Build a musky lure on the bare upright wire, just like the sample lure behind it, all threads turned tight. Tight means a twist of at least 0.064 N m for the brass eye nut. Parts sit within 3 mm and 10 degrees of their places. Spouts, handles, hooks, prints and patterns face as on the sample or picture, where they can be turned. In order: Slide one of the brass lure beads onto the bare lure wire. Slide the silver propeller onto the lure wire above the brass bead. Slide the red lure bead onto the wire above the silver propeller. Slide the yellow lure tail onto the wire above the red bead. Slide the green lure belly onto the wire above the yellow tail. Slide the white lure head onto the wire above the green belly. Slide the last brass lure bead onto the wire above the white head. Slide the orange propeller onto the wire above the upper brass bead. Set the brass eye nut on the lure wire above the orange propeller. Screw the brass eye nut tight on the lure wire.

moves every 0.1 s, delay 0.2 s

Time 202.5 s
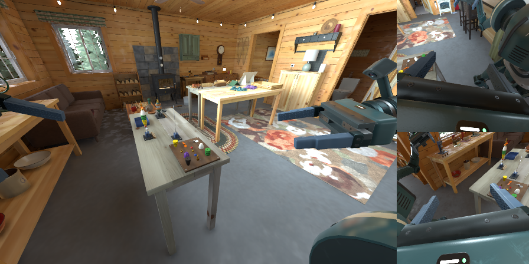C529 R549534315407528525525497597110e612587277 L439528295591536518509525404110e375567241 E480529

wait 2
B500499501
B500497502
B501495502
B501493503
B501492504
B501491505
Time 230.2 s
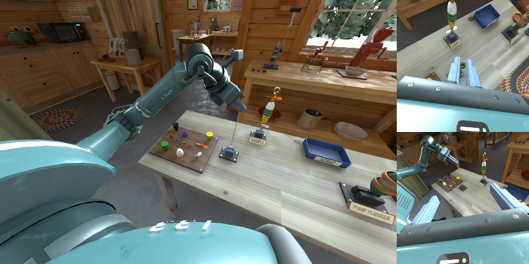C542 R597530252456528586589497546110e611583179 L538560347567571521530500405013e441567334 E528541

L500538500
L500541500
L500543500
L500543500
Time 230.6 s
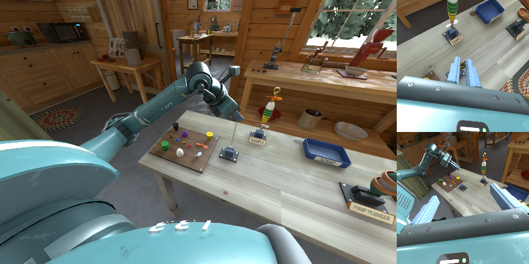C542 R597530252456528586589497546110e611583179 L538572347567571521530500405013e438572331 E528541

L500543500
L500542500
L500539500
L499534500
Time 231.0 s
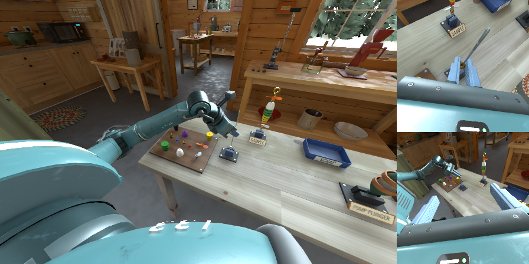C542 R597530252456528586589497546110e611583179 L538590347567571521530500405013e433580326 E528541

L499524500
L500515500
hold
L500502500
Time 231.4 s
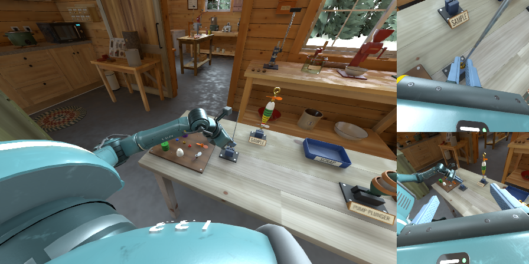C542 R597530252456528586589497546110e611583179 L538603347567571521530500405013e430585322 E528541

hold
hold
L500500500500500499515
hold
hold
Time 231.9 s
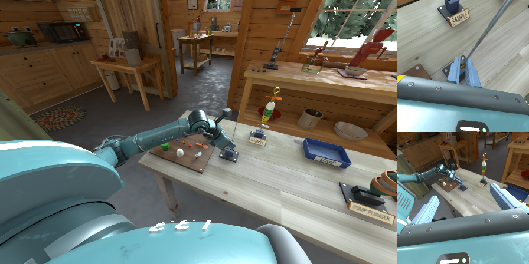C542 R597530252456528586589497546110e611583179 L538604347567571521530500405014e430585321 E528541

hold
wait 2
L486496496
L473493492500499500500
L468493491500495500500
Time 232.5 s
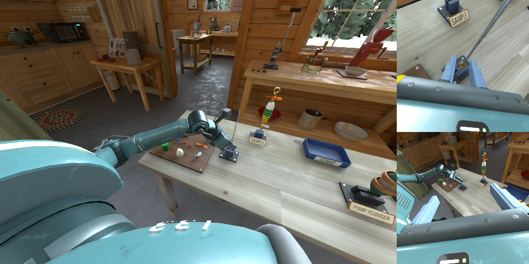C542 R597530252456528586589497546110e611583179 L538604347568571521530499405028e430586321 E528541

L470495494500490500500
L474498497499485500500
L478499499499482500500
L480500500499481501500
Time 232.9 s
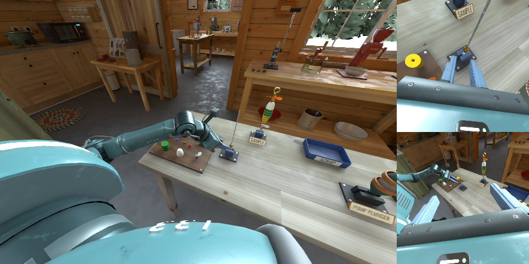C542 R597530252456528586589497546110e611583179 L526601344566571526537500407028e418583317 E528541

L480500500499480501500
L480500500500480501500
L480500500500481500500
L480501500499481500500
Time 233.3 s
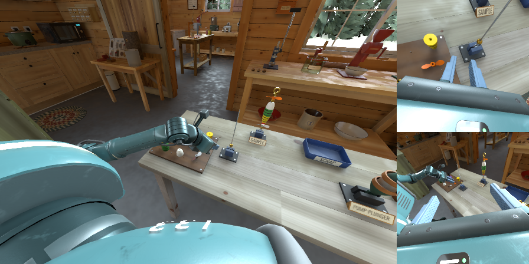C542 R597530252456528586589497546110e611583179 L516601344556572542561499421028e414584314 E528541

L479501499499481501500
L479500499499481501500
L479500499500481501500
L483501499500484500500
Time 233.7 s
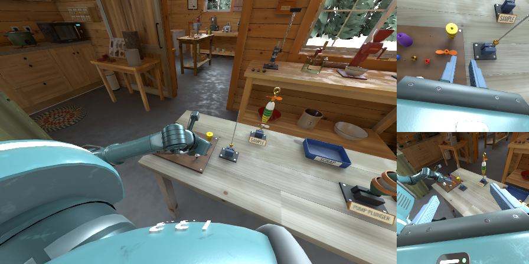C542 R597530252456528586589497546110e611583179 L508601344541572555581498441028e414587311 E528541

L487501499500489500500
L493500500500494500500
hold
hold
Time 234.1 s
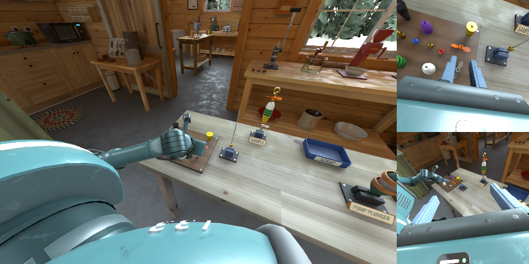C542 R597530252456528586589497546110e611583179 L500601344528572563592499462028e415589310 E528541

L501512499500500501500e494488508
L502523499e488469519
L501524500e489460524
L501520500e494459525
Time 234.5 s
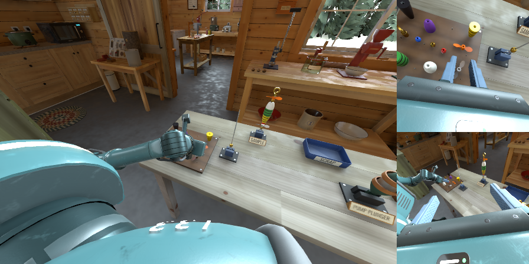C542 R597530252456528586589497546110e611583179 L500603344526573564593499463028e414588311 E528541

L500518499e500458525
L500516499499501500500e505460523
L499513499e507465519
L498508500499500501500e505479511
